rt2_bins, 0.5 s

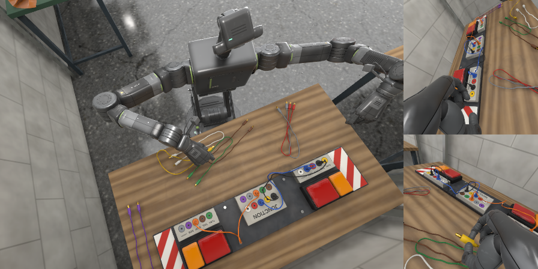R 435 -146 984, -19 34 -92, 87 49 -1, 1, tips 20 34 107, 18 55 110, 7 46 62, -10 44 56, -22 42 51. L 424 467 1042, 0 0 -100, -69 72 0, 15, tips 17 -26 107, 17 -68 107, 6 -43 74, -10 -40 66, -21 -39 59. Base. Camera 612 -181 1781, -31 3 -95, 20 98 -4

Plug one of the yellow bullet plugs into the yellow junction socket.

0 128 128 128 128 128 128 255 127 121 134 127 133 135 128 128 128 128 128 128 128 128 128 128 128 128 128 128 128 215 128 128 128 128 128 128 128 128 128 128 128 128 128 128 128 134 128 170
